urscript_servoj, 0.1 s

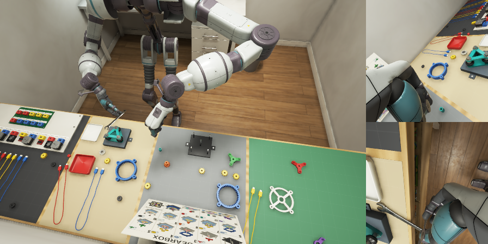R joints 1 36 -7 126 64 -58 134, 476 -137 2, 46 89 -6, -3 -5 -100, 23, tips 21 36 153, 30 80 155, 6 80 155. L joints 98 64 -86 121 59 -55 37, 652 206 173, 0 0 -100, -88 47 0, 0, tips 30 -54 100, 26 -60 154, 8 -54 93. Torso joints 486. Base. Camera 1069 439 984, -51 -13 -85, -18 98 -4
servoj([0.0198, 0.6264, -0.1166, 2.2018, 1.1096, -1.0096, 2.3416]) # right
rq_move(205) # right
set_thumb([0.021, 0.036, 0.153]) # right
set_index([0.030, 0.080, 0.155]) # right
set_middle([0.006, 0.080, 0.155]) # right
servoj([1.7057, 1.1220, -1.4943, 2.1131, 1.0305, -0.9517, 0.6394]) # left
rq_move(255) # left
set_thumb([0.030, -0.054, 0.100]) # left
set_index([0.026, -0.060, 0.154]) # left
set_middle([0.008, -0.054, 0.093]) # left
set_torso([0.486])
set_base([0.000, 0.000, 0.0000])

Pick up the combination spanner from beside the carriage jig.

servoj([0.0296, 0.6265, -0.1240, 2.1979, 1.1120, -1.0145, 2.3385]) # right
rq_move(207) # right
set_thumb([0.021, 0.037, 0.153]) # right
set_index([0.030, 0.079, 0.155]) # right
set_middle([0.006, 0.079, 0.155]) # right
set_thumb([0.030, -0.055, 0.100]) # left
set_base([0.000, 0.000, -0.0004])
